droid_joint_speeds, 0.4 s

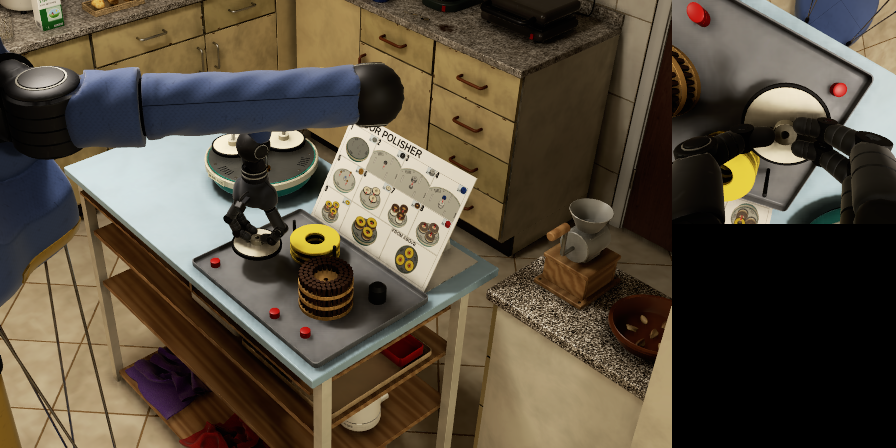R joints 91 54 -121 122 -64 -14 62, 569 -313 82, 0 1 -100, -3 100 1, 19, tips 0 -22 158, 15 19 160, -15 20 160. Torso joints 897. Base. Camera -885 -1337 1393, 71 40 -58, 49 -87 1

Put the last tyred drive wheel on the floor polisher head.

[0.14, -0.29, 0.09, -0.27, -0.09, 0.29, -0.39, 0.97, 0.000, 0.000, 0.000, 0.000, 0.000, 0.000, 0.000, 0.000, 0.000, 0.001, 0.000, 0.000, 0.000]
